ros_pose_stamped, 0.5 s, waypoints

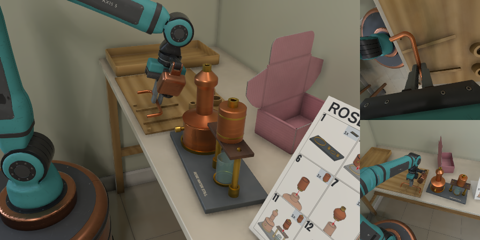R 481 -62 63, -28 2 -96, 96 2 -28, 9. Camera 324 -1004 531, 21 84 -49, 97 -23 2
pose: {position: {x: 0.4809, y: -0.0617, z: 0.0625}, orientation: {x: -0.694, y: -0.706, z: 0.090, w: 0.108}}
gripper: {position: 0.0087}

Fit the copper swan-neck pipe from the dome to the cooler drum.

pose: {position: {x: 0.5043, y: -0.1268, z: 0.2004}, orientation: {x: -0.701, y: -0.710, z: -0.054, w: -0.017}}
gripper: {position: 0.0002}
